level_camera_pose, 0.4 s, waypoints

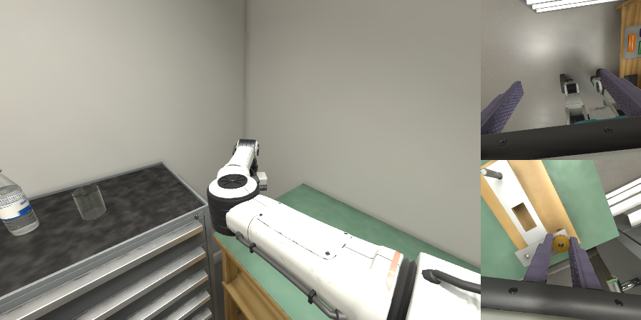R 22 490 575, 0 100 0, -100 0 -7, 26. L -343 242 64, 0 100 0, 77 0 64, 128. Base. Head -40 25. Camera 561, 0 42 91, 100 0 0
R505622394500600500400500493026 L414560266500600500577500564128 B500500500 E500500

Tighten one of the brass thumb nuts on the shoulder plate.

R505622394500600500400500493041
